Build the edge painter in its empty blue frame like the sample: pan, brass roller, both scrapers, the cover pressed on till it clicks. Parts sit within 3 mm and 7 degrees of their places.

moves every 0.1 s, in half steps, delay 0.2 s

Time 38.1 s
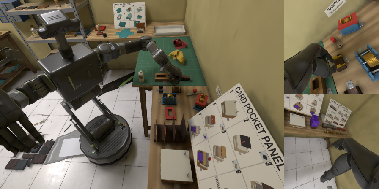C545 R417583305500600500574500433096t515488623i521606624m504606625r487607622l472604602e347591309 L546658434500600500400500508003t515466624i516440625m506456574r490460566l478461559e500621512

Lr500500501
Lm500500502
L496506500i499498500l500500501
L496520500498502499500
L497532501
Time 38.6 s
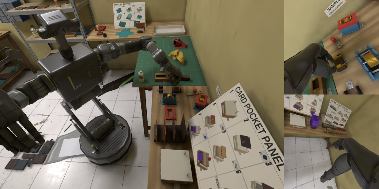C545 R417583305500600500574500433096t515488623i521606624m504606625r487607622l472604602e347591309 L546658434500600500400500508005t515468625i516439626m506456574r490460566l479461559e500621512

L497532501
L497524501t500493499i501504500
L497514501
Lt500494500i501505500
Lt500496500i500505500
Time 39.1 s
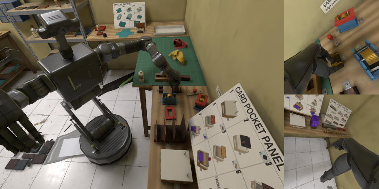C545 R417583305500600500574500433096t515488623i521606624m504606625r487607622l472604602e347591309 L545665433500600500400500509000t515463624i516442625m506456574r490460566l479461560e500622513

L499498502t500497500i500504500
Lt500496500i501505500
Lt500497499i501504499r500500499l500500499
Lt500493497i501508497m500500498r500500497l500500498
Lt501489495i502511494m500500497l501500497
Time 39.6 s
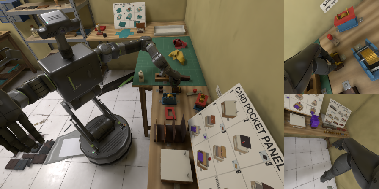C545 R417583305500600500574500433096t515488623i521606624m504606625r487607622l472604602e347591309 L546665434500600500400500509000t515460625i517445626m506456574r490460566l479461560e500622513

Lt501487495i501508496m500500497r500500497
L498490499m500500497r500500497l501499497
L498476499t501490497i501510496m500500497r500500497e503486499
L498456499i502511496m500500497r500500497l500500498e503484499
L497440501m500500497r500500497l500500498
